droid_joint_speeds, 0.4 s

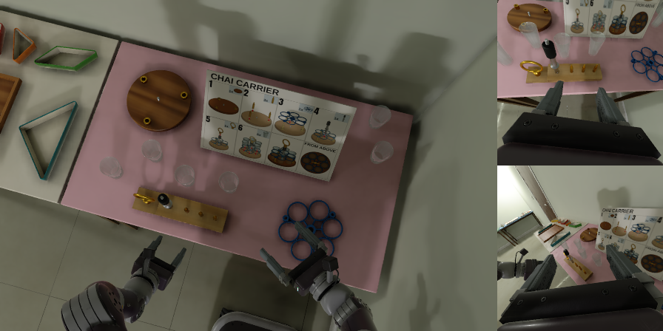R joints -13 -6 67 96 -51 -58 -152, 445 53 376, 52 80 -29, 80 -58 -16, 94. L joints 48 19 69 98 126 49 -9, 367 331 170, 71 -11 -69, -19 -98 -4, 62. Torso joints 833. Base. Camera 317 91 1510, 24 7 -97, 28 -96 0

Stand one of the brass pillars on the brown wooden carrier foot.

[0.00, 0.00, 0.00, 0.00, 0.00, 0.00, 0.00, 0.00, -0.42, 0.62, -0.03, -0.69, 0.40, 0.04, 0.19, 0.49, 0.000, 0.000, 0.000, 0.000]
